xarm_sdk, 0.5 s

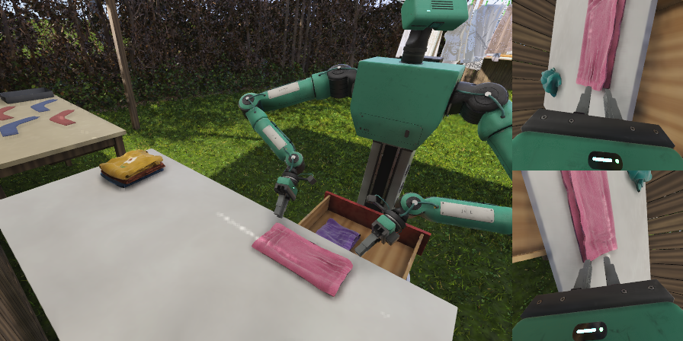R 570 -188 853, 76 21 -61, 63 -1 78, 24. L 557 107 854, 74 -34 -58, -62 0 -79, 24. Base. Camera 1222 220 1461, -68 -54 -49, -64 77 3
right.set_servo_cartesian([569.9, -188.0, 852.7, 128.2, -8.1, 99.5])
right.set_gripper_position(185)
left.set_servo_cartesian([556.9, 106.8, 854.2, -126.4, -12.1, -106.1])
left.set_gripper_position(188)
base.move(0.0, 0.0, 0.0)

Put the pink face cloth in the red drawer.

right.set_servo_cartesian([576.0, -185.6, 863.7, 134.5, -8.1, 105.3])
right.set_gripper_position(463)
left.set_servo_cartesian([556.5, 99.0, 864.5, -132.7, -13.6, -97.4])
left.set_gripper_position(466)
base.move(0.1, -0.2, 0.0)
